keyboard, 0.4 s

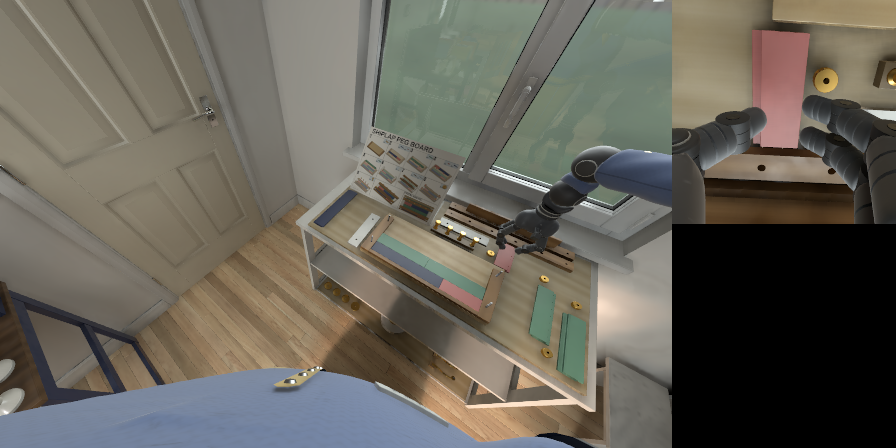R 650 693 476, 0 100 0, -79 0 61, 29, tips 0 -27 176, 15 25 178, -15 25 178. Base. Camera 1508, 0 76 65, 100 1 0

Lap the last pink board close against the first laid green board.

> f21 w1
